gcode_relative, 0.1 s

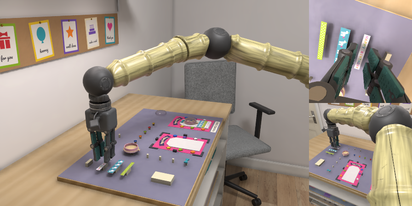R 824 279 68, -1 0 -100, 100 -2 -1, 23. Camera 395 978 498, 33 -89 -31, -94 -35 -1

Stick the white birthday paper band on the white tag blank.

G91 G1 X-0.1 Y0.2 Z0.0
